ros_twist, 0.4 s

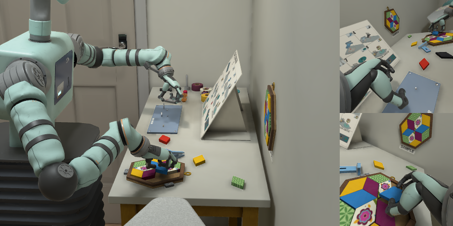R 410 -87 32, 2 43 -90, 100 0 2, 20, tips 14 16 91, 14 61 92, 6 37 54. L 394 360 94, -21 -37 -91, -87 49 0, 31, tips 13 -9 91, 13 -69 91, 5 -37 62. Base. Camera 562 -1456 705, -9 94 -34, 100 8 -2

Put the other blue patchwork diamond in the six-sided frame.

right_twist: {linear: {x: -0.003, y: -0.004, z: -0.003}, angular: {x: 0.00, y: 0.00, z: 0.00}}
right_gripper: {position: 0.016}
right_thumb: {thumb_x: 0.000, thumb_y: -0.004, thumb_z: 0.001}
right_index: {index_x: -0.002, index_y: 0.007, index_z: 0.002}
right_middle: {middle_x: 0.000, middle_y: -0.002, middle_z: 0.006}
left_twist: {linear: {x: 0.000, y: 0.000, z: 0.000}, angular: {x: 0.00, y: 0.00, z: 0.00}}
left_gripper: {position: 0.031}
left_thumb: {thumb_x: 0.000, thumb_y: 0.000, thumb_z: 0.000}
left_index: {index_x: 0.000, index_y: 0.000, index_z: 0.000}
left_middle: {middle_x: 0.000, middle_y: 0.000, middle_z: 0.000}
cmd_vel: {linear: {x: 0.000, y: 0.000}, angular: {z: 0.000}}
